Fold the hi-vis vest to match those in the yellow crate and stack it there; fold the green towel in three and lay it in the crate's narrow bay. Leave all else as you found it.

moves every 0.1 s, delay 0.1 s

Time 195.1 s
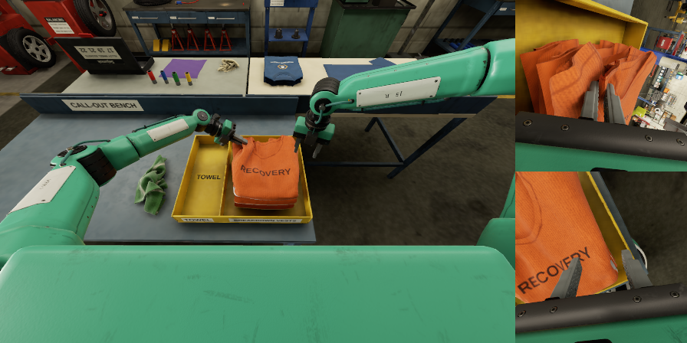C557 R545621347500600500594500465056e622528311 L489647384581558499558419500008e389594312 E500556

L510500498
L510500499
L510500499
L509500499
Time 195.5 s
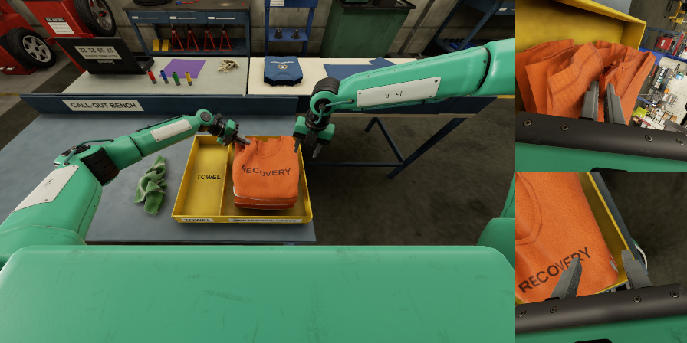C557 R545621347500600500594500465056e622528311 L492647384581558500558419499008e391594313 E500556

L508500498
L507499498
L506499498
L505500499
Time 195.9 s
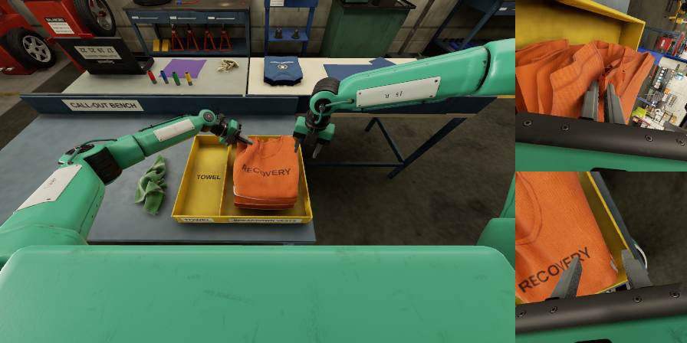C557 R545621347500600500594500465056e622528311 L495647384581558500558419500008e392594314 E500556

hold
hold
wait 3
L501497499
L501495498
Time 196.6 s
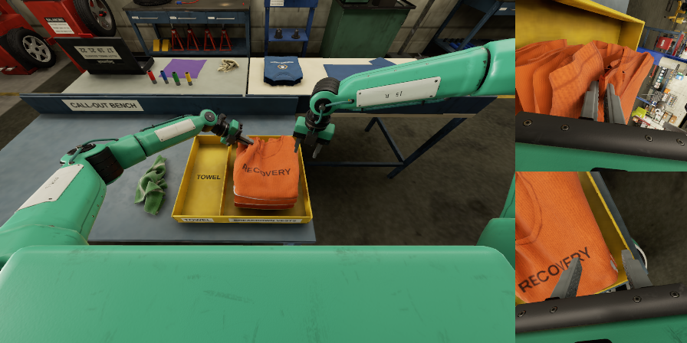C557 R545621347500600500594500465056e622528311 L496647384581558500558419500008e393595314 E500556

L501493498500500499500
L501492499
L501492499
L500493499500500499500
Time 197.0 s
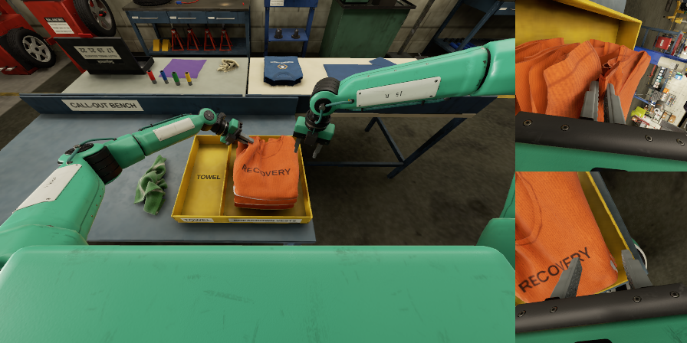C557 R545621347500600500594500465056e622528311 L496645384582558500558418500008e392594314 E500556

L497496499
L495498499500500498500
L492498499
L490499499500500498500
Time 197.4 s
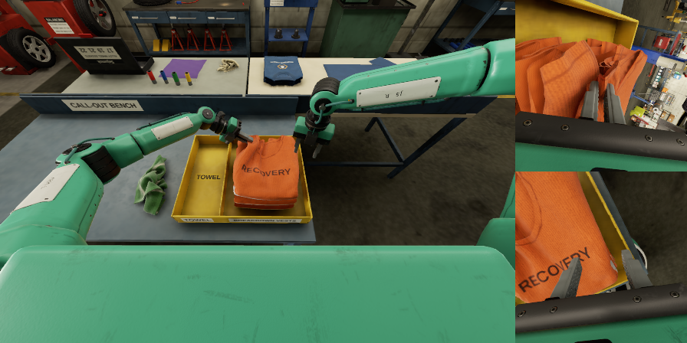C557 R545621347500600500594500465056e622528311 L495643384582557500557418500008e391594314 E500556

L489499499500500498500
L489499499500500498500
L489499499
L490500499500500499500
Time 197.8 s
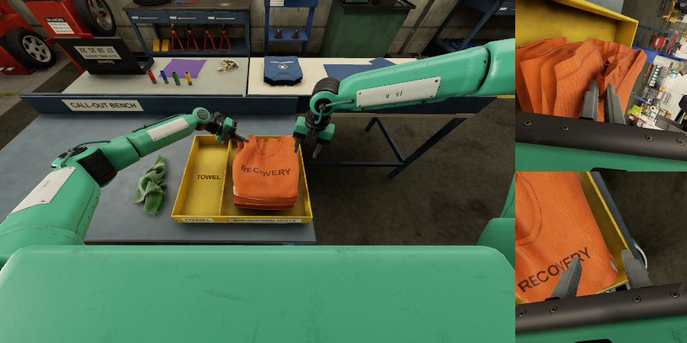C557 R545621347500600500594500465056e622528311 L490643384584555500555416500008e389595312 E500556

L491500499500500498500
L492501499
L492502499
L493502499
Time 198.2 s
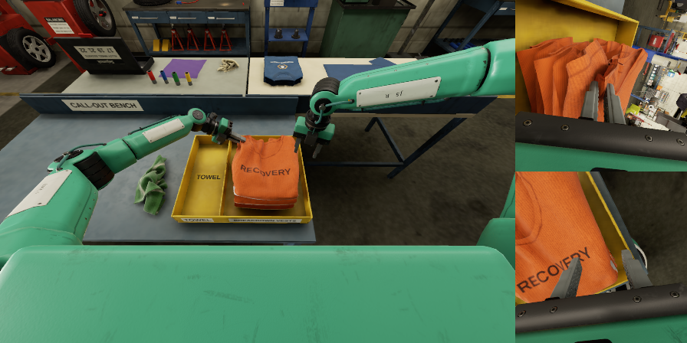C557 R545621347500600500594500465056e622528311 L486644384585553500553415500008e387596310 E500556

L494501500500500499500
L496500500
L498500499
hold
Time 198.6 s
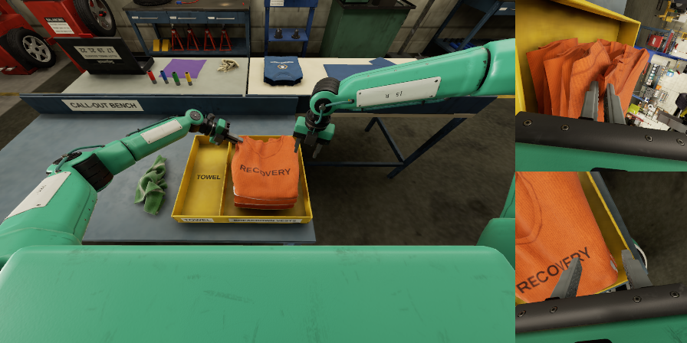C557 R545621347500600500594500465056e622528311 L484645384585553500553415500008e386597309 E500556

hold
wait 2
L500498499500500500515
L502497499
L502495499501500500510e503497504
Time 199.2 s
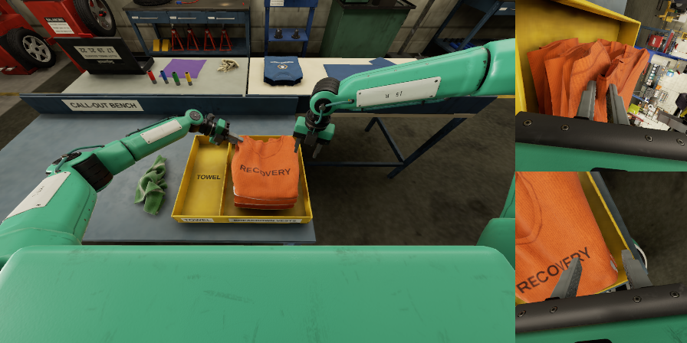C557 R545621347500600500594500465056e622528311 L484645384585553500553415500023e386597309 E500556

L499494499e501496503
L494493499e499497502
L490494499e497499499
L486493499e495497498
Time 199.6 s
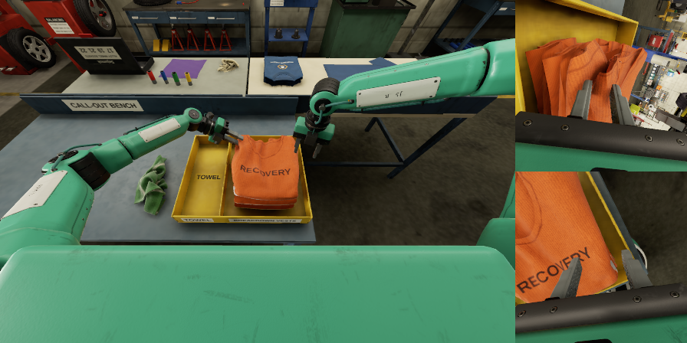C557 R545621347500600500594500465056e622528311 L483643384585553500553415500026e385595309 E500556

L486493499500500501500e495495499
L487492499500500502500e495493500
L487492499500500502500
L487492498500500503525
